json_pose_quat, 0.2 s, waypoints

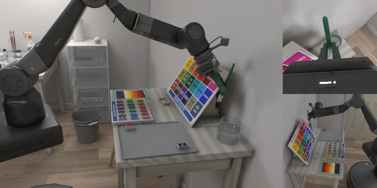R 675 -466 1004, 35 -49 -80, -83 -56 -2, 13. Base. Camera 2 -936 1292, 51 77 -39, 83 -55 2
{"arm": {"position": [0.675, -0.466, 1.004], "rotation": [0.143, 0.835, -0.449, 0.284], "gripper": 0.013}, "base": [0.000, 0.000, 0.000]}

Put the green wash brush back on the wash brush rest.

{"arm": {"position": [0.672, -0.427, 1.000], "rotation": [0.114, 0.835, -0.493, 0.215], "gripper": 0.007}}
